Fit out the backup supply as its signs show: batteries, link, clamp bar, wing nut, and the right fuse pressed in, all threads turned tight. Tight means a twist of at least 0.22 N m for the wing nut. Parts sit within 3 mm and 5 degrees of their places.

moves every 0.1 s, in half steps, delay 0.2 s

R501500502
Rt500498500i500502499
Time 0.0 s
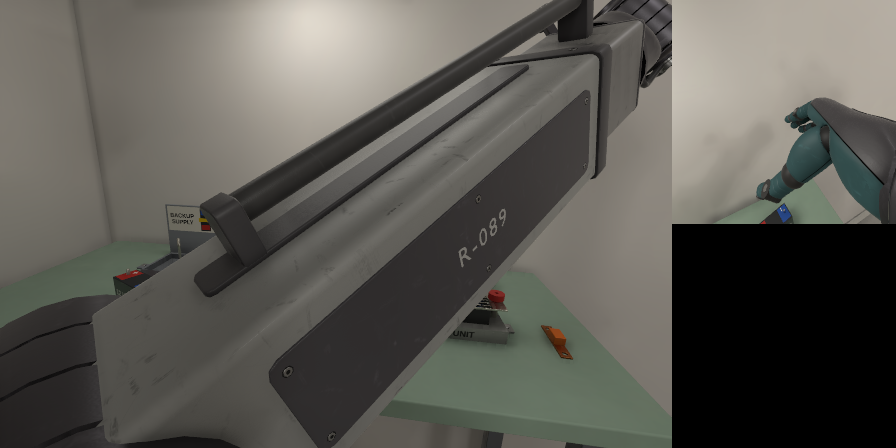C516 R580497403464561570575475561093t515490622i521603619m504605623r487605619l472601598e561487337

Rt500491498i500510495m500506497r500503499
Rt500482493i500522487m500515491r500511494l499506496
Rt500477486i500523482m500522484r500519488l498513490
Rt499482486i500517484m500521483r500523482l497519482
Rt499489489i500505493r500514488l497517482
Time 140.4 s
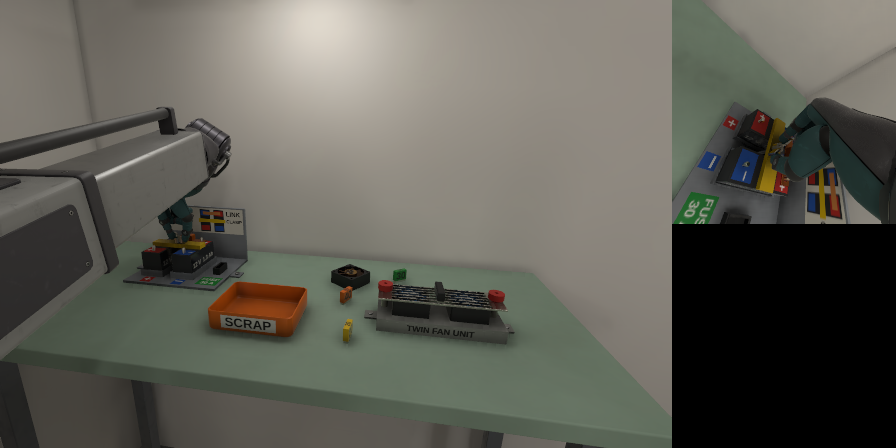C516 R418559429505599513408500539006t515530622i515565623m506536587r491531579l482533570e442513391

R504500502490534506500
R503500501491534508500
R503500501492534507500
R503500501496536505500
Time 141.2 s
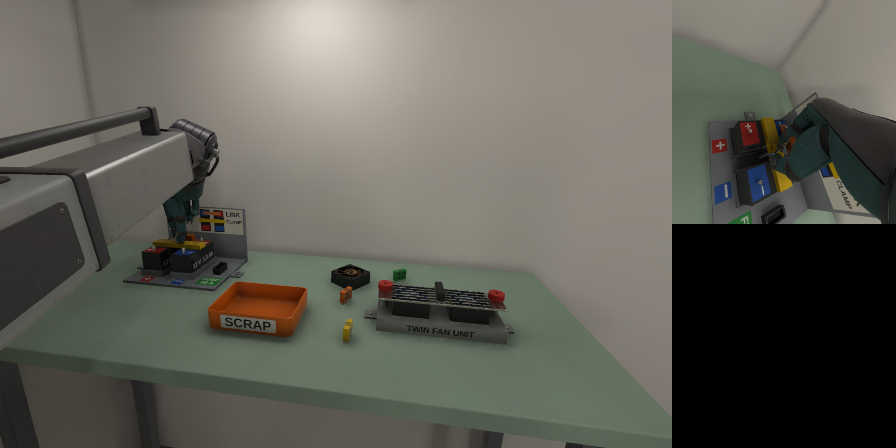C516 R419559429500600500442499581006t514530622i515565623m506536587r491531579l482533570e439513385

R503500501500546500500
R502500499500546500500
R502498499500546500500
R502498499500546500500
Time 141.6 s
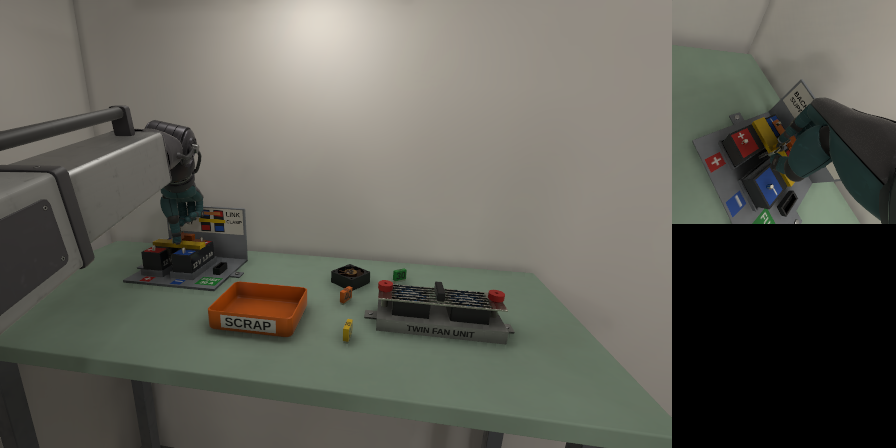C516 R419559429500600500473500596006t515530622i515565623m506536587r491531579l482533570e432514380

R502500499500546500500
R503500501499548498500
R503500501499548498500
R502500499502546499500
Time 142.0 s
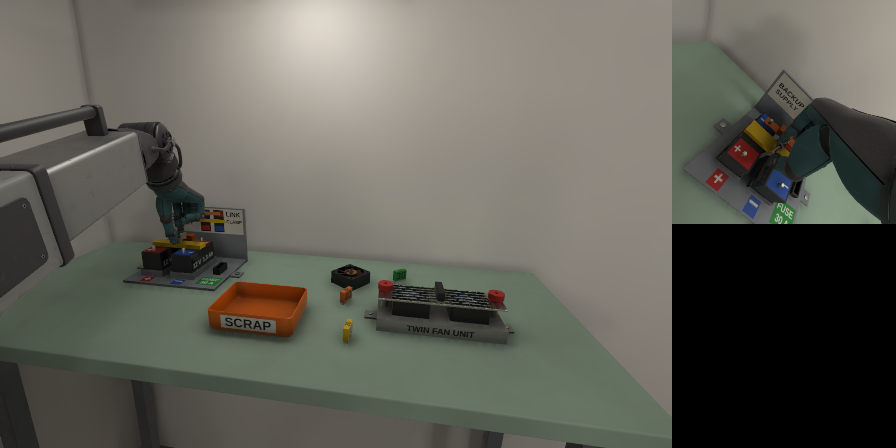C516 R419559429499600500508500600006t515530622i515565623m506536587r491531579l482533570e424514377

R502500499500546500500
R503500501500546500500
R503500501500546500500t500501500
R502500499500546500500
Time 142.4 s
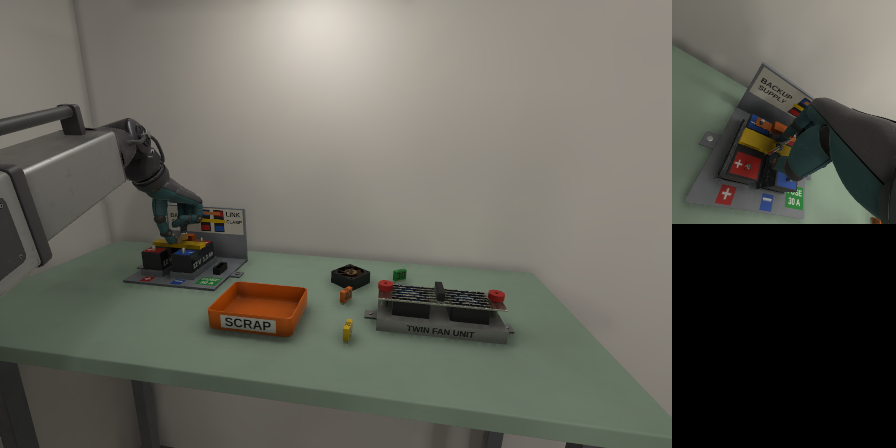C516 R419559429500600500541500591006t516530622i515565623m506536587r491531579l482533570e416513377

R502500499499546498500t499500500
R502500499499546498500
R503500501500546500500
R503500501498546501500
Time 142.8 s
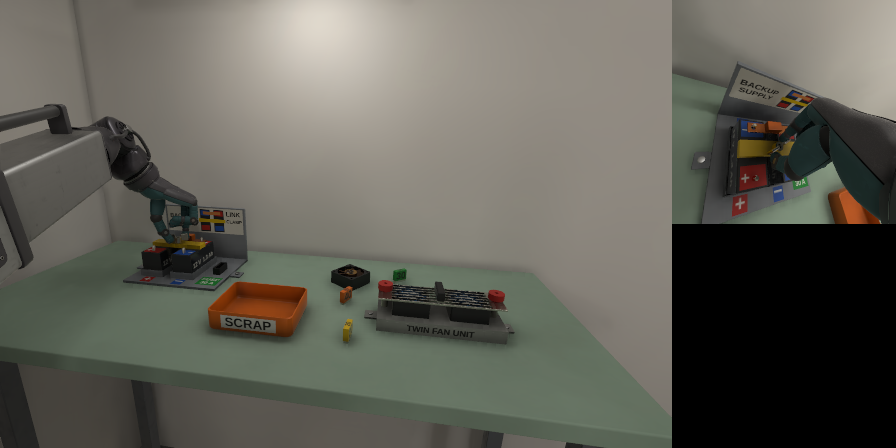C516 R419559429500600501570499571005t515531622i515565623m506536587r491531579l482533570e408513381

R500500500498546501500
R500500500500542500500
R502498499499526498500
hold
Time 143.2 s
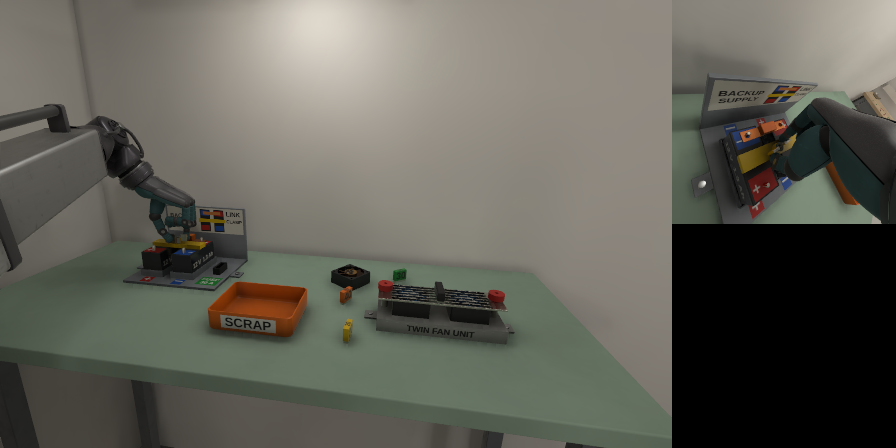C516 R419559429500600501590500543005t515530622i515565623m506536587r491531579l482533570e402513388

hold
R503500501500518500500
R503500501500538500500
R502500499500546500500
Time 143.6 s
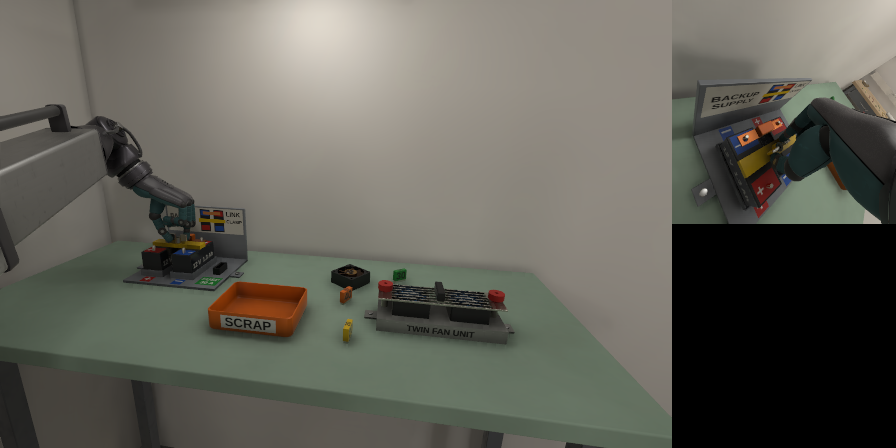C516 R419559429500600500594499534005t515530622i515565623m506536587r491531579l482533570e400513391

R502500499498546501500
R500498500498546501500
R500498500500546500500i500501500
R502500499500542500500
